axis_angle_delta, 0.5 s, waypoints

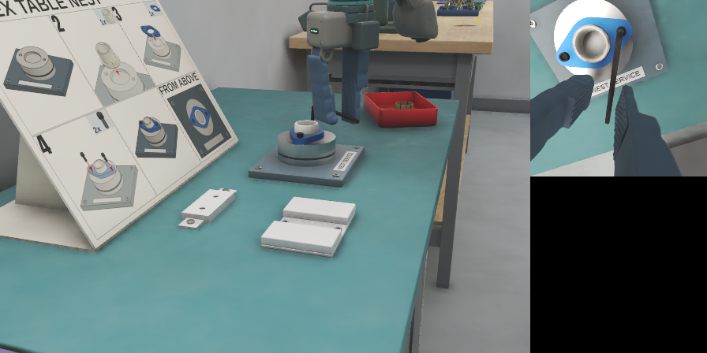R 509 150 82, 0 0 -100, -27 -96 0, 28. Camera 19 829 297, 65 -67 -35, -72 -69 -2

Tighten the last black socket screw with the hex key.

position: 1.1 3.9 -0.3; rotation: 0.01 -0.01 -1.00 35.4
